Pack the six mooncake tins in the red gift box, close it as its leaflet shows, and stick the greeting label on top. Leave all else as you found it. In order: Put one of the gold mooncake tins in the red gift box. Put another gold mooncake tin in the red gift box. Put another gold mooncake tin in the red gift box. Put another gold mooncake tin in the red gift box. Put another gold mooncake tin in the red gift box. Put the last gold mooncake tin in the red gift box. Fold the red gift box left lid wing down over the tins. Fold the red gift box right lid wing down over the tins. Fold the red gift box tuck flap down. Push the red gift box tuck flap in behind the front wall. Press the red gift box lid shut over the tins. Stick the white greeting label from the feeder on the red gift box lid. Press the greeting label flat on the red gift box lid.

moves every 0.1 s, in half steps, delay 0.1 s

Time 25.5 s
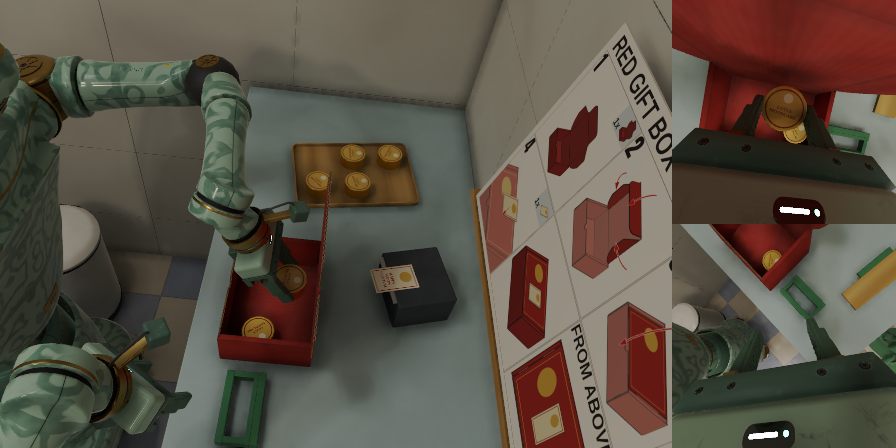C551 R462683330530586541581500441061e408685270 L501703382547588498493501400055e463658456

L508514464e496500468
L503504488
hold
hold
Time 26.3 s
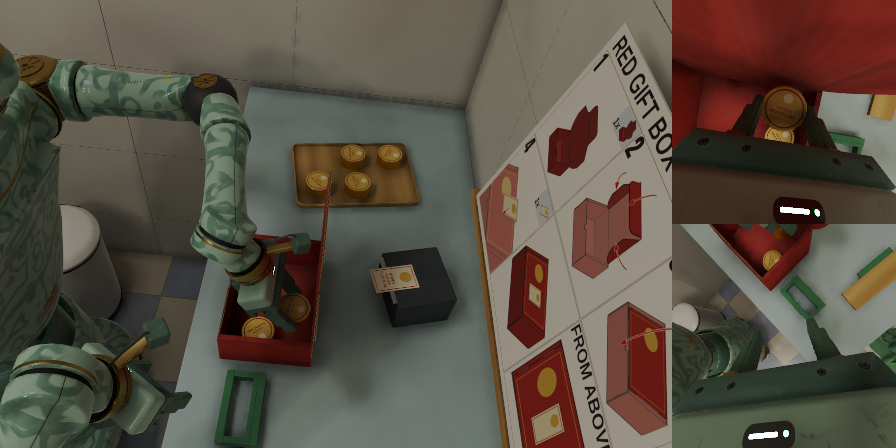C551 R462683330530586541581500441061e408685270 L503711375548588497492500400055e463661448

L502552496e501526494
L502550496499500498500e500514493
L500542500
L498530501
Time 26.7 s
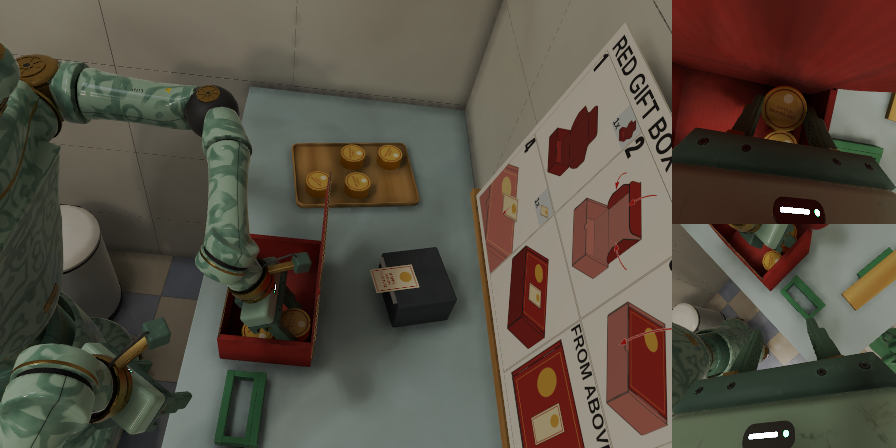C551 R462683330530586541581500441061e408685270 L503722374548587497493500400055e463666447

L498524501
L498518501
L498508501
hold
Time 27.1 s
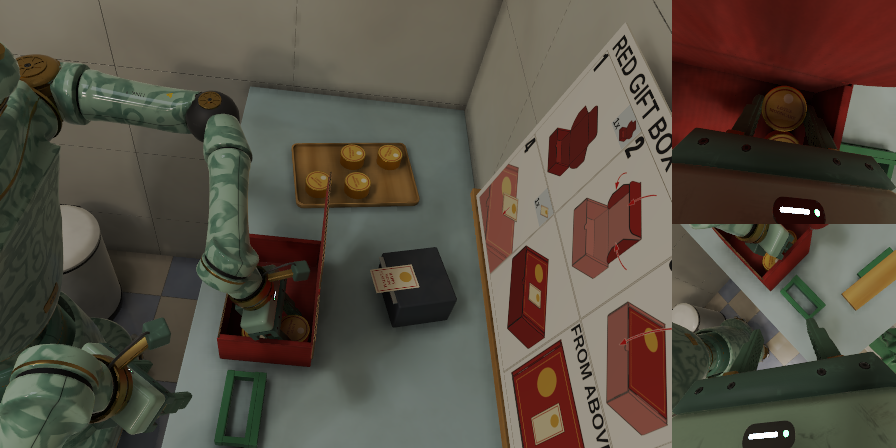C551 R462683330530586541581500441061e408685270 L503727374548587496492500400055e463669447

hold
L500500500500500500510
L500500500500500500506
L497496500
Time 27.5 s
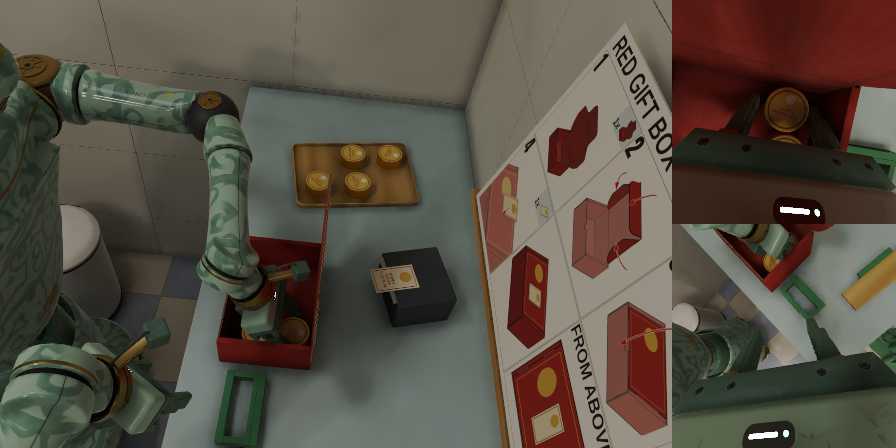C551 R462683330530586541581500441061e408685270 L503727374548587496492500400065e463669447

L497474500
L500448500
L500414500
L498394507
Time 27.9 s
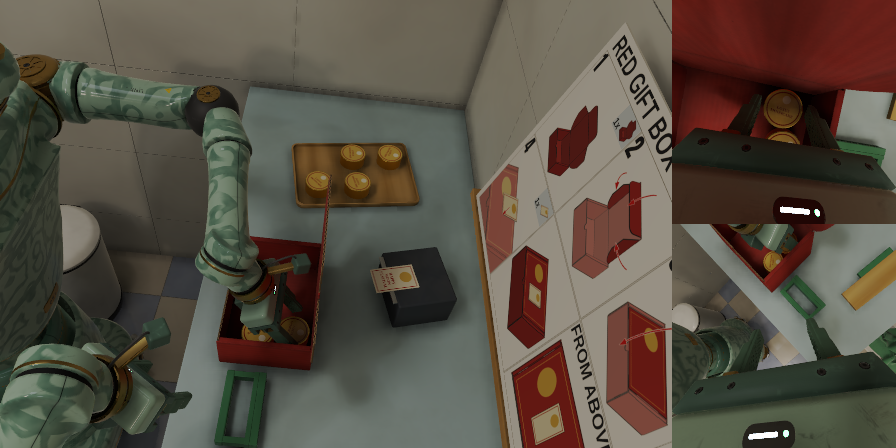C551 R462683330530586541581500441061e408685270 L503720374548587496492500400061e463666447

L490402540502500499500
L483426579505502496500
L483456612506502498500
L486482629507500500500
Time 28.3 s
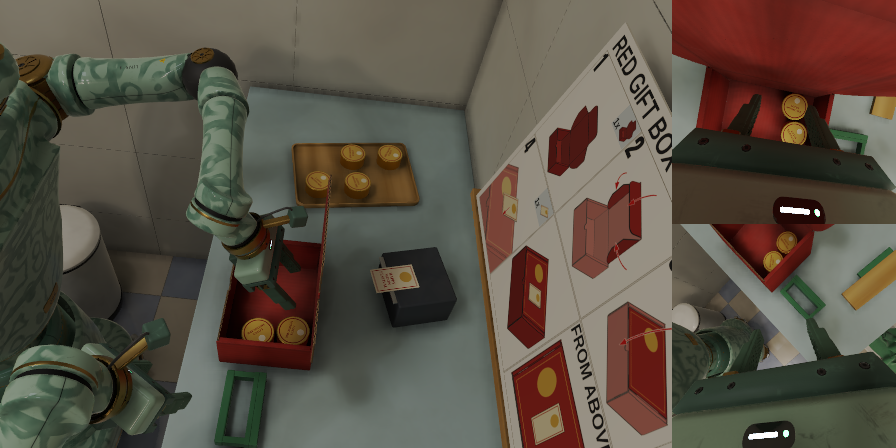C551 R462683330530586541581500441061e408685270 L501701385550586497491502400061e462653455

L492498638507498500500
L500504639507498500500
L513510639507498502500
L524516638505498504500
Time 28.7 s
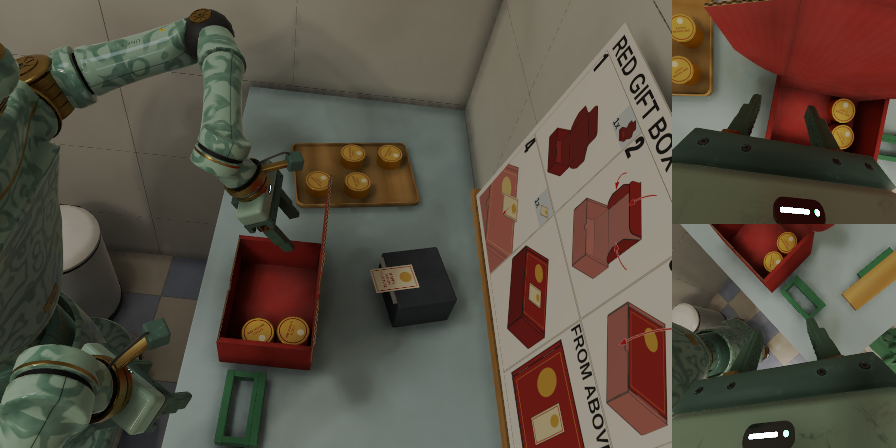C551 R462683330530586541581500441061e408685270 L500701413551586501492506401061e459651481

L539522630505498504500
L552526625505496504500
L570530612502496503500
L583534603498498501500
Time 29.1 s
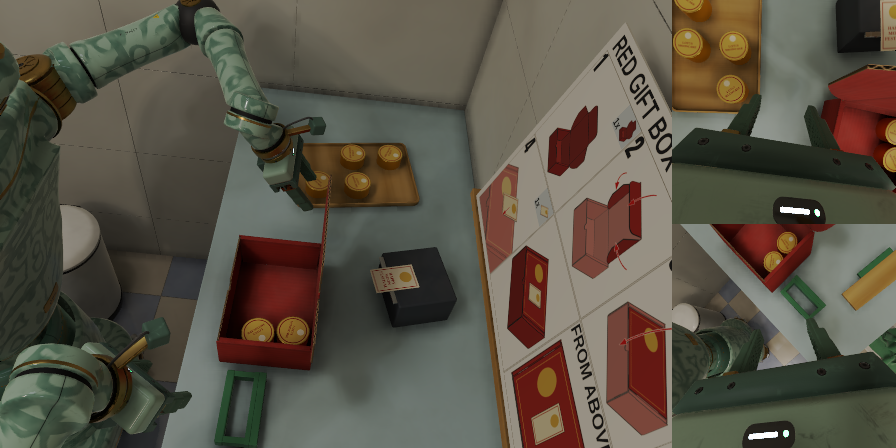C551 R462683330530586541581500441061e408685270 L510705440548588504493508401061e451655500

L591536590493500500500
L593536580492500499500
L579528564490500497500
L556520546492502496500
